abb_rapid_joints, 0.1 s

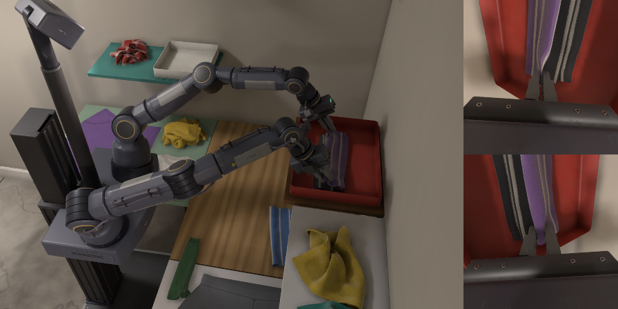R joints -17 71 48 20 -76 72 -60, 766 5 1181, 58 7 -81, 81 -5 58, 14. L joints 5 57 35 32 -53 64 -84, 779 233 1181, 58 -3 -81, -81 5 -58, 4. Torso joints 594. Base. Camera 647 -918 2154, -13 70 -70, 99 16 -2
T_ROB_R: MoveAbsJ [-16.6,70.8,48.2,20.0,-75.7,71.6,-60.1], vmax, fine, tool0;
T_ROB_R: g_MoveTo 13.7;
T_ROB_L: MoveAbsJ [5.3,56.6,35.1,31.8,-53.0,64.4,-83.5], vmax, fine, tool0;
T_ROB_L: g_MoveTo 3.9;
Set_torso [594.0];
Set_base [0.0,0.0,0.0];

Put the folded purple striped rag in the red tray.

T_ROB_R: MoveAbsJ [-16.5,70.4,48.3,20.7,-75.3,72.8,-59.8], vmax, fine, tool0;
T_ROB_R: g_MoveTo 28.7;
T_ROB_L: MoveAbsJ [5.7,55.9,35.2,32.9,-52.6,65.1,-83.2], vmax, fine, tool0;
T_ROB_L: g_MoveTo 22.0;
Set_base [0.2,0.0,0.0];
